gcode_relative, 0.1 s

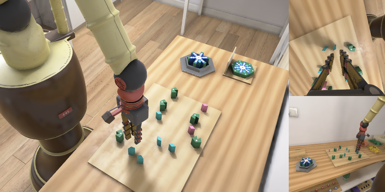R 520 85 93, 0 1 -100, -99 10 0, 22. Camera 855 -209 773, -47 48 -74, 71 70 1

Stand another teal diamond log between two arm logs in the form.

G91 G1 X0.9 Y-4.4 Z-3.6
